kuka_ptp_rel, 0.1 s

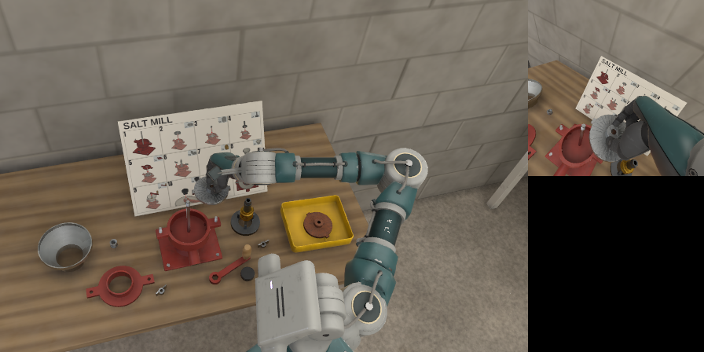R joints 107 63 -103 119 63 -62 84, 552 -169 1034, 10 27 -96, 97 -24 4, 10, tips 16 29 124, 15 65 126, 6 45 63, -10 43 56, -22 42 51. Torso joints 676. Base. Camera -87 302 2153, 42 -43 -80, -61 -78 10

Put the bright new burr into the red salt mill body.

PTP_REL {A1 -0.21, A2 -1.13, A3 0.19, A4 -0.17, A5 -0.31, A6 -0.38, A7 0.98}
GRIP(0.0)
